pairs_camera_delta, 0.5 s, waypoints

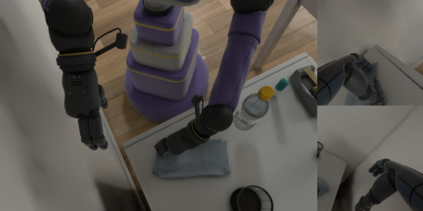R -115 35 470, 8 60 80, 3 80 -60, 80, tips 17 -7 105, 26 88 107, 7 88 107. L 49 121 705, 4 40 92, 91 -40 14, 71, tips 17 3 106, 26 -83 107, 7 -83 107. Camera 1516, -8 -38 -92

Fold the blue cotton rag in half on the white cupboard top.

R: position x=+0 y=+0 z=+0 grip=+1 thumb thumb_x=+0 thumb_y=+0 thumb_z=+0 index index_x=+0 index_y=+0 index_z=+0 middle middle_x=+0 middle_y=+0 middle_z=+0 | L: position x=-4 y=+3 z=+4 rotation rx=+0.0 ry=+0.0 rz=+0.1 grip=+11 thumb thumb_x=-1 thumb_y=+7 thumb_z=-1 index index_x=+0 index_y=-6 index_z=+0 middle middle_x=+0 middle_y=-6 middle_z=+0
